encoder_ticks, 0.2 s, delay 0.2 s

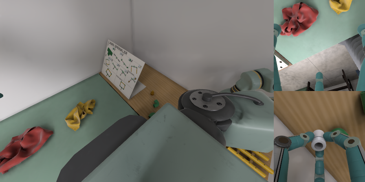R joints 70 146 -108 120 -107 67 102, -43 -583 97, 0 1 -100, 86 50 1, 21, tips 0 -19 146, 15 8 146, -16 10 146. L joints 118 43 -94 93 -116 130 -86, 485 253 368, 0 0 -100, 0 -100 0, 142, tips 0 82 147, 71 -41 147, -71 -41 147. Torso joints 373. Base. Head -41 53. Camera 77 -50 599, 45 -40 -80, -66 -75 0
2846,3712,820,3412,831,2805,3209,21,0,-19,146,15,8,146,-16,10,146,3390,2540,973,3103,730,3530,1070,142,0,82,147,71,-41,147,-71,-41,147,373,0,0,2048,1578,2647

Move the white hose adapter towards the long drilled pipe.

2784,3721,654,3292,1000,2581,3056,7,0,-6,139,-4,-3,135,2,-1,135,3390,2541,973,3104,730,3530,1071,142,0,82,147,71,-41,147,-71,-41,147,373,0,0,2048,1579,2647
